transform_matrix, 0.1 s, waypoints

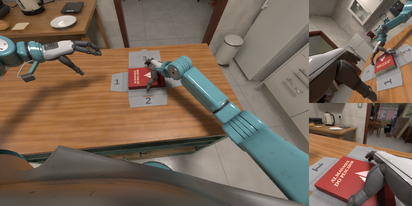R 555 142 19, -15 57 -81, 96 28 2, 96, tips 15 -36 106, 21 130 107, 4 131 108. L 475 353 136, 35 -42 -84, -54 64 -54, 96, tips 15 12 123, 21 -106 124, 4 -106 125. Base. Camera 152 14 463, 50 11 -86, 20 -98 0
right matrix: -0.237 0.960 -0.148 0.555 0.773 0.279 0.570 0.142 0.589 0.021 -0.808 0.019; gripper: 0.096; thumb: 0.015 -0.036 0.106; index: 0.021 0.130 0.107; middle: 0.004 0.131 0.108
left matrix: -0.766 -0.538 0.353 0.475 -0.643 0.643 -0.415 0.353 -0.003 -0.545 -0.839 0.136; gripper: 0.096; thumb: 0.015 0.012 0.123; index: 0.021 -0.106 0.124; middle: 0.004 -0.106 0.125
base: 0.000 0.000 0.000

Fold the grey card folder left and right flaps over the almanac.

right matrix: -0.237 0.960 -0.148 0.556 0.773 0.279 0.570 0.140 0.589 0.020 -0.808 0.024; index: 0.021 0.130 0.106; middle: 0.004 0.130 0.108
left matrix: -0.767 -0.538 0.351 0.475 -0.642 0.644 -0.416 0.354 -0.002 -0.545 -0.839 0.135
